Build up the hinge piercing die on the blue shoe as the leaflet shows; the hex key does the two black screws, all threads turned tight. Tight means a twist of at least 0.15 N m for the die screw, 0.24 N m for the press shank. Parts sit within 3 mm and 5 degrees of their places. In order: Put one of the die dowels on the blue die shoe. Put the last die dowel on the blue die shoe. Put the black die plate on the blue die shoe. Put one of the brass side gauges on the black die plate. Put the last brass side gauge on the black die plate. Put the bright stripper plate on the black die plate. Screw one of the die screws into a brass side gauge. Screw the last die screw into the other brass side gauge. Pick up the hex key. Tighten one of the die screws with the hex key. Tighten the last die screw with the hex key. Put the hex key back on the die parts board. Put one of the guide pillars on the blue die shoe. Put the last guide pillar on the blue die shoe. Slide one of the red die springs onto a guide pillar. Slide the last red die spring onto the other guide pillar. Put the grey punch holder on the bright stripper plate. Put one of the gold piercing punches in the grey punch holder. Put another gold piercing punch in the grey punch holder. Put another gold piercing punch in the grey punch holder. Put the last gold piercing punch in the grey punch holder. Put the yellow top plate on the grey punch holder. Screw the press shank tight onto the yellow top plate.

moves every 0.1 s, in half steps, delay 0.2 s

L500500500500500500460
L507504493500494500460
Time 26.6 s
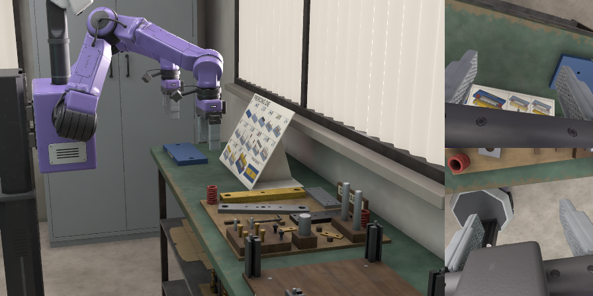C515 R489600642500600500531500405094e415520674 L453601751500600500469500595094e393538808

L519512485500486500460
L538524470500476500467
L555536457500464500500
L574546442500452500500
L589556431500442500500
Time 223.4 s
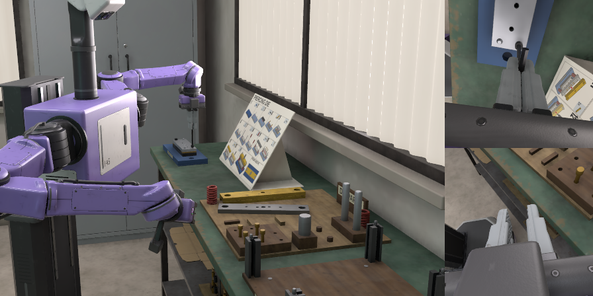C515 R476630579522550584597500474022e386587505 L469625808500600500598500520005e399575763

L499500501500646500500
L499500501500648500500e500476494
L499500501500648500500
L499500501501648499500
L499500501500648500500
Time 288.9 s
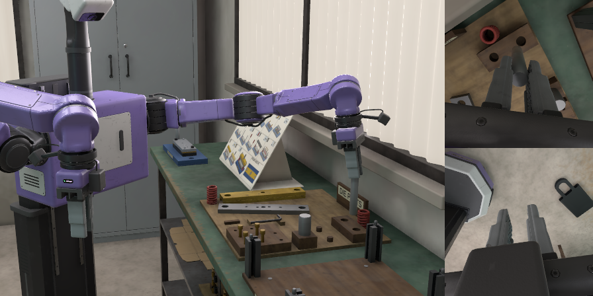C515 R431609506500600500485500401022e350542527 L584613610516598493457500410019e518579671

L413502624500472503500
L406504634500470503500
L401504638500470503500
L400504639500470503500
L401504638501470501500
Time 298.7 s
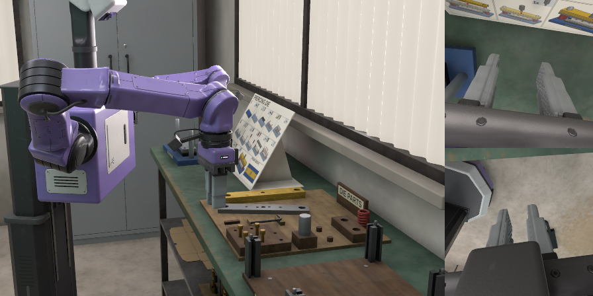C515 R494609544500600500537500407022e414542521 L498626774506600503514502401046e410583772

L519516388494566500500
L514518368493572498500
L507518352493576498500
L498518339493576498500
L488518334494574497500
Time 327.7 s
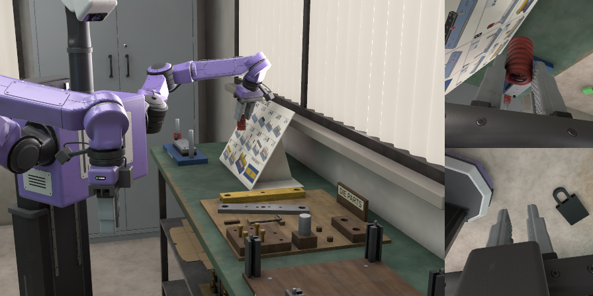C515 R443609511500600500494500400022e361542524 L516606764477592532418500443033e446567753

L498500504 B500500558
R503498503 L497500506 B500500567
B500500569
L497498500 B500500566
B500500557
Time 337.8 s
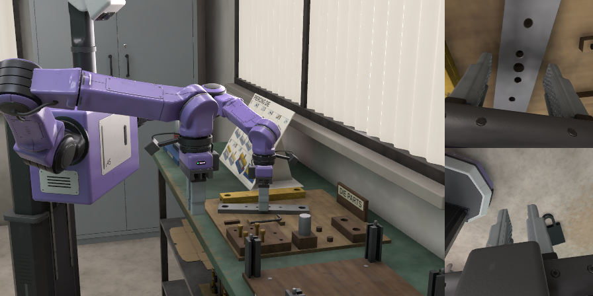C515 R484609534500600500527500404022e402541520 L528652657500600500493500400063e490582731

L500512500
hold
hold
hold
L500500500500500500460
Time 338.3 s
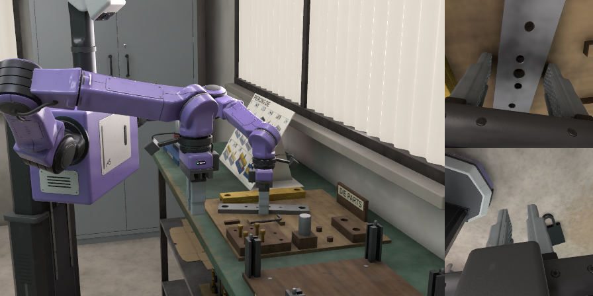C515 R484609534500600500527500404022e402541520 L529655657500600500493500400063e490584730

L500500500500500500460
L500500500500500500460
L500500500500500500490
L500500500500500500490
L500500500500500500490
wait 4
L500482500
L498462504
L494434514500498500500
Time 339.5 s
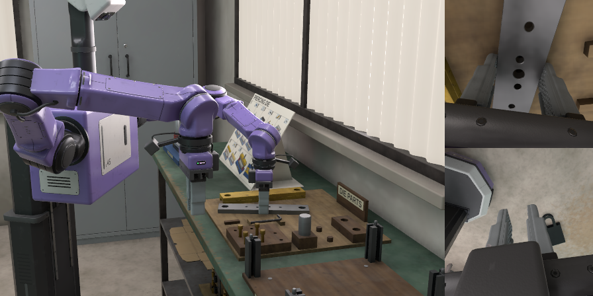C515 R483609534500600500527500404022e402541520 L529655657500600500493500400050e490584730

L486406526499494499500
L473384550499482499500
L462378573500470500500
L454376594500462500500
L448378605500460500500
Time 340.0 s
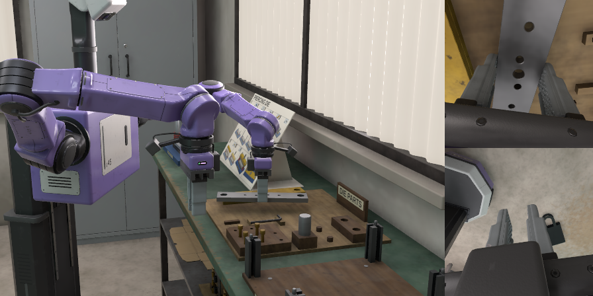C515 R484609534500600500527500404022e402541520 L527644661500600500496500400050e487579735

L443378610500460500500
L442378611500458500500
L442378611500458500500
L442382614500458500500
L444390620500456500500
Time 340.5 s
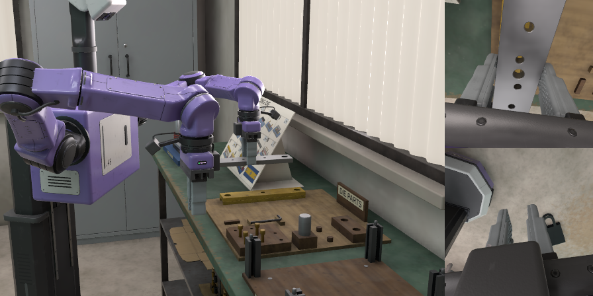C515 R484609534500600500527500404022e402541520 L517621682500600500523500403050e471574752

L446404621499456501500
L456430597499464501500
L471456565499474501500
L481474539500484500500
L489480529500488500500
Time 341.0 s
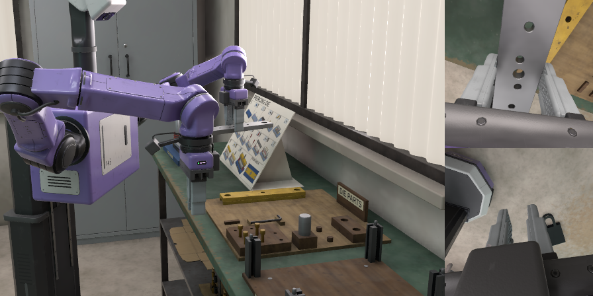C515 R484609535500600500527500404022e402541520 L507602706500600500550500413050e454578763

L489482526500490500500
L489482529500490500500
L489482529500490500500
L490482528500488500500
L491482525500488500500
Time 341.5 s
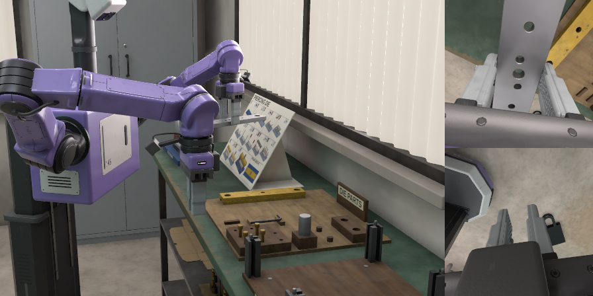C515 R484609534500600500527500404022e402541520 L504599713500600500558500419050e450581765

L491482525500490500500
Re500502500 L487484531500488500500
L484486542500486500500
L482488552500480500500
L482482563501478499500
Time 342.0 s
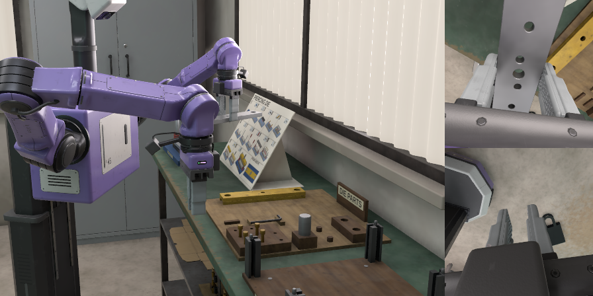C515 R484609534500600500527500404022e402541520 L502597719500600499564500423050e446583766

L480482567501476499500
L480486570501476499500
L475496594500466500500e423490508
L472504623501456499500e408490506
L469510649501448499500e397490503
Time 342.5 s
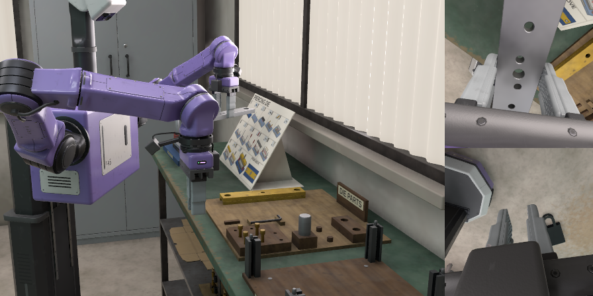C515 R484609535500600500527500404022e402542520 L499597730500600499574500432050e437583769

L470512662501446499500e408486498
L474512663500446500500e428490496
L479512663500446500500e452492495
L485512664501446499500e472492496
L488512664503446500500
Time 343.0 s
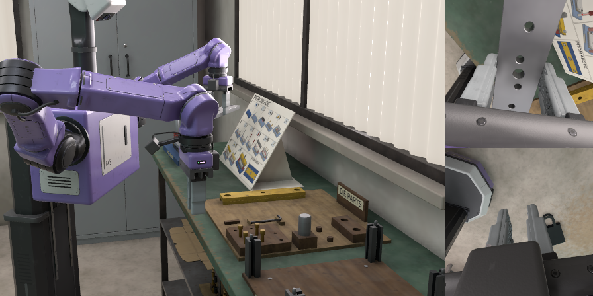C515 R484609535500600500527500404022e402542520 L494601759500600499592500460050e419581769

L491512667503446500500
L495512665503446500500
L498514660503448500500
L500512650503452500500
L499508632503458500500
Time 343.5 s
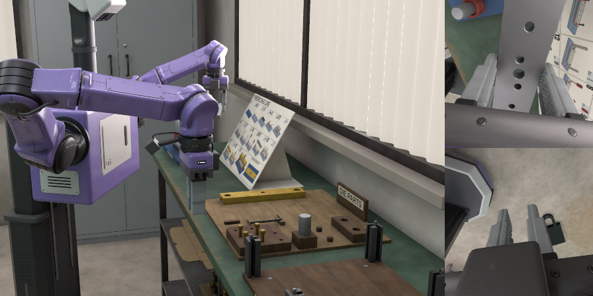C515 R484609535500600500527500404022e402542520 L492605792500600499600500497050e418580769

L499504608501466499500
L498500578501474499500
L499498550501482499500
L499494525
hold
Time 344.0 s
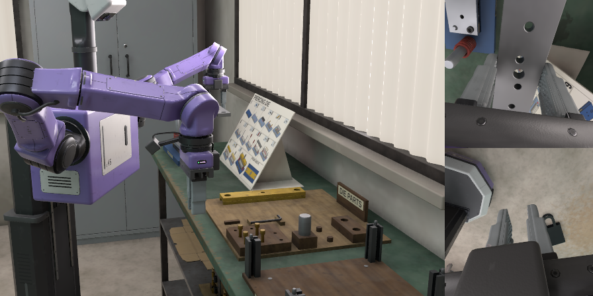C515 R484609535500600499527500404022e402542520 L492608819500600499597500526050e430580769

L499490499
hold
hold
hold
hold
hold
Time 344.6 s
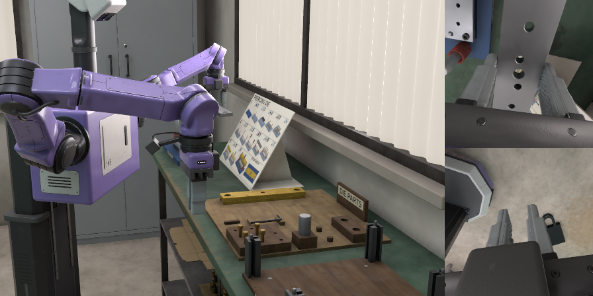C515 R484609535500600499527500404022e402542520 L493609823500600500595500530050e433580769

L495486491
L493486490
hold
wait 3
L486494497
L472498499
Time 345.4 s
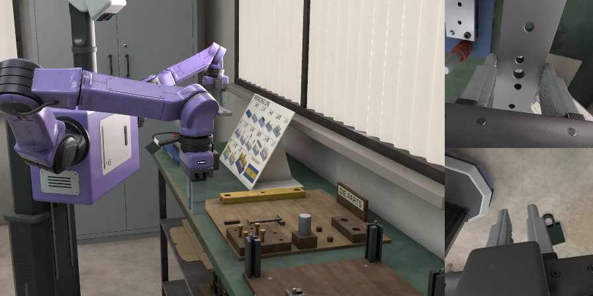C515 R484609535500600499527500404022e402542520 L492609822500600499595500530050e432580769

L446504501
L423512503
L396520506
L379528508501500501500
L377530508
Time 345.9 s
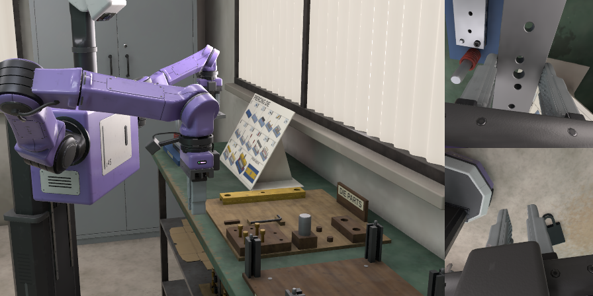C515 R484609535500600500527500404022e402542520 L484612823500600500596500530050e425581769

L387528507
L412524505
L439520502
L466510499
hold
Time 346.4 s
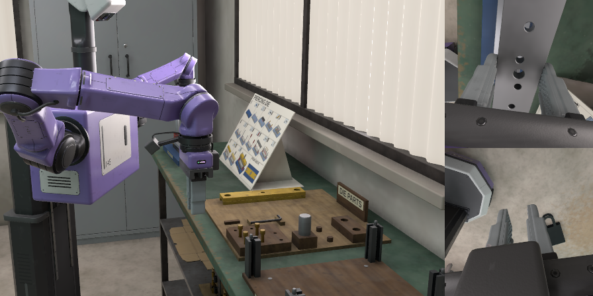C515 R484609535500600500527500404022e402542520 L462619825500600500596500530050e406586767

hold
L499488496
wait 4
L500488497
hold
hold
hold
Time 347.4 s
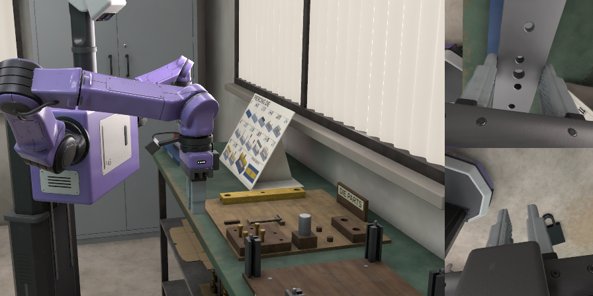C515 R484609535500600499527500404022e402542520 L460622825500600500595500530050e403587766

hold
L497492497
L496496496500498497500
L497500494
L497502494e493498498
L499502496
L499502496
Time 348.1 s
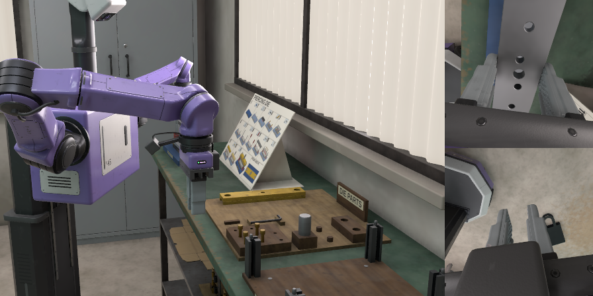C515 R484609535500600500527500404022e402542520 L459623825501600500595499530050e403588766

L499502496
L499504496
L500504497500502500500
L499504496
L499504496
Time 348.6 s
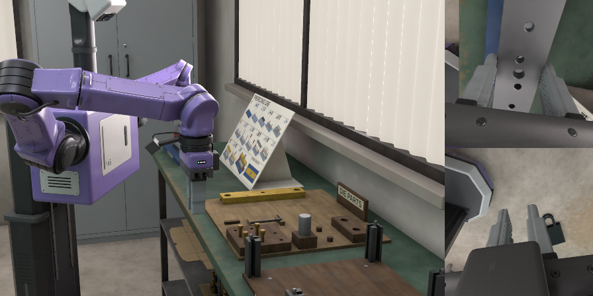C515 R484609535500600500527500404022e402542520 L459626825501600500595499530050e402589766

L499502496
L499502496
L497504497
L497504497
L499504496
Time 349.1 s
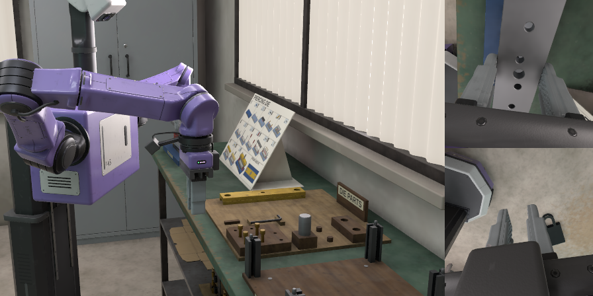C515 R484609535500600499527500404022e402542520 L460629825501600500595500530050e402591766

L499502496
L499504496
L497504497
L500504497
L500502497
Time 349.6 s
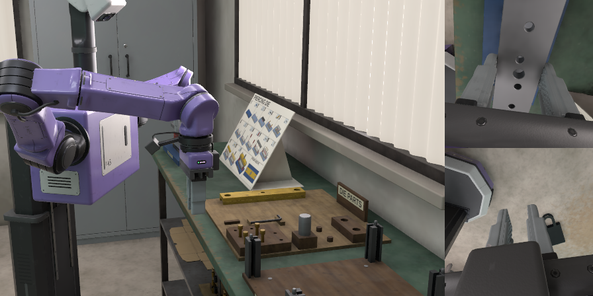C515 R484609535500600500527500404022e402542520 L459632825500600500596500530050e402592765

L499502496
L499504496
L499504496
L499504496
L499504496
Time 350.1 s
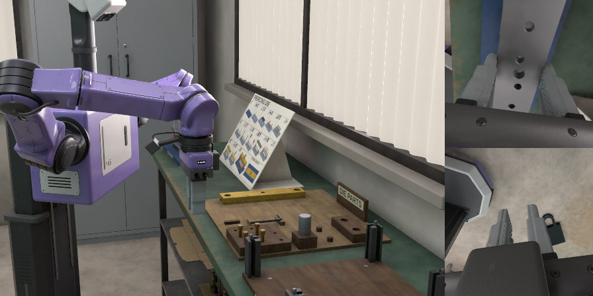C515 R484609535500600500527500404022e402542520 L460635825500600500595500530050e402594765

L499504496
L499502496
L500502497
L499502496
hold
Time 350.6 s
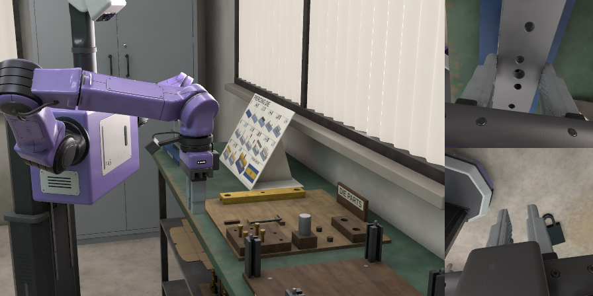C515 R484609535500600500527500404022e402542520 L459638825500600500596500530050e402596765

L500504497
hold
hold
L499510499500498500512
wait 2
L500500500
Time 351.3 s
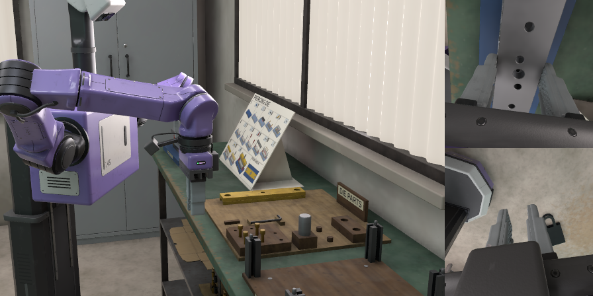C515 R483609534500600500527500404022e402542520 L459638825500600500595500530050e402596765

L500486500
L499468499
L500446497
L502428493500502500500
L508424482500504500500
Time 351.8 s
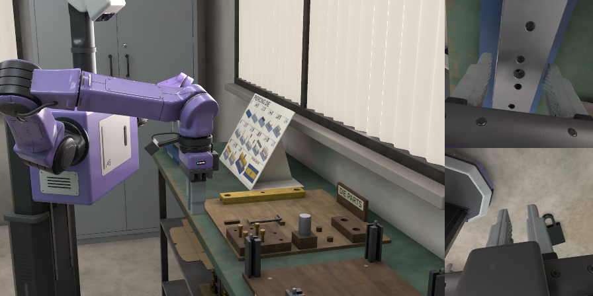C515 R483609534500600500527500404022e402542520 L459638825500600500595500530062e402596765

L514432465500508500464
L527452437500518500500
L538470411500528500500
L550482386500538500500
L558488368500544500500
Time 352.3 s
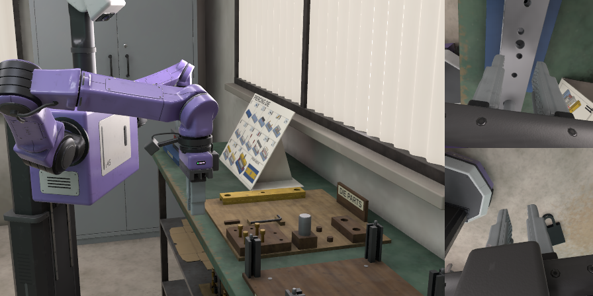C515 R483609534500600500527500404022e402542520 L461624820501600500596499527026e401589765

L562492355499546501500
L564492348499548501500
L564494345497546500500
L564494345497546500500
L563496344497548500500
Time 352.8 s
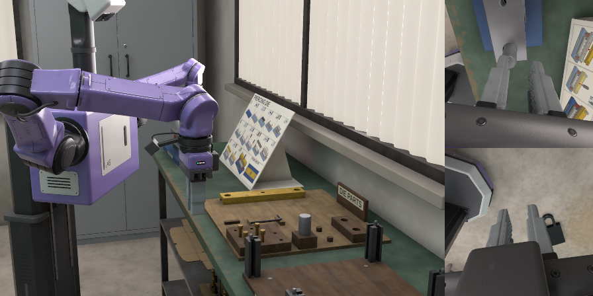C515 R483609534500600500527500404022e402542520 L473621795500600501600500498026e398590764

L561498345499548501500
L560500344499548501500
L557502344497548500500
L554504341497548500500
L553506342499548499500
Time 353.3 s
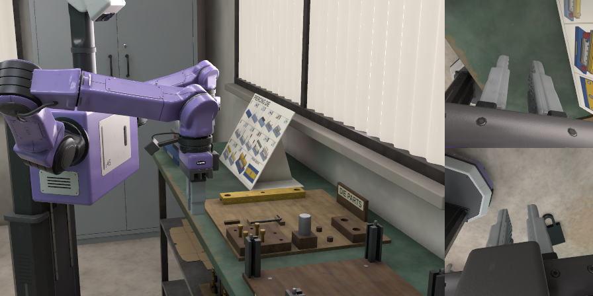C515 R483609534500600500527500404022e402542520 L485621764500600501594500466026e405592766

L550508342499548499500
L549510341499548499500
L546514340497548500500
L545516339499548501500
L542518339499548501500
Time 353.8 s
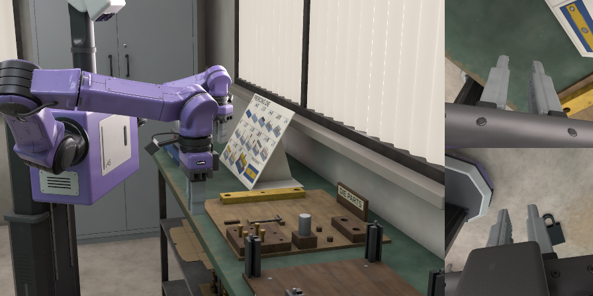C515 R483609534500600500527500404022e402542520 L496622733500600501578500437026e424592769

L539518339499546499500
L538518337499546499500
L536518339499548499500
L535518337497548500500e639462418
L532520337497548500500e631474409
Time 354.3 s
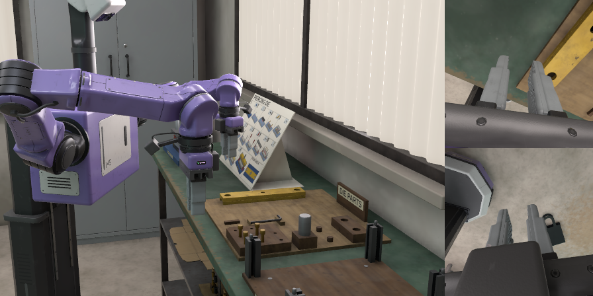C515 R484609534500600500527500404022e402542520 L504625701500600501553501415026e452584764

L531520336496546498500
L526520334496548498500
L525520335497548500500
L524520334497548500500
L521518334497546500500
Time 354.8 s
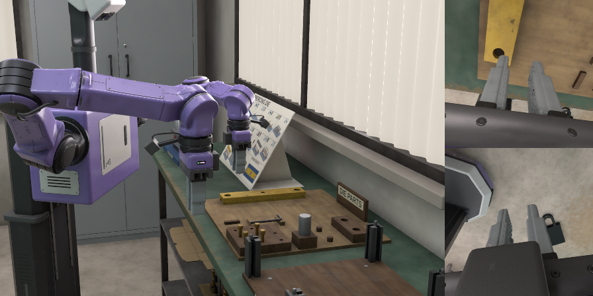C515 R484609534500600500527500404022e402542520 L511629669500600501523501403026e479577746

L519520332499546499500
L518520334499548499500
L516520335499548499500
L516518335496546498500
L516518341496544498500e510514343
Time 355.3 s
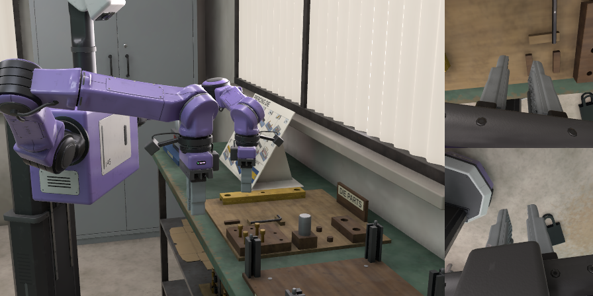C515 R484609534500600500527500404022e402542520 L515633636499600501490501400026e495576717

L513516355497540497500e499518357
L512514375497536497500e489516374
L509518407499526499500
L507520439499518499500
L504518469
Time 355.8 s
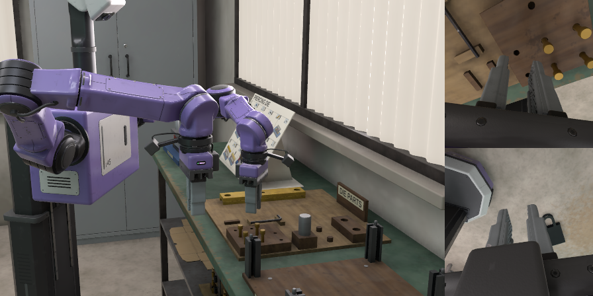C515 R484609534500600500527500404022e402542520 L518637606499600501461500408026e497578686

L503510486
hold
hold
hold
hold
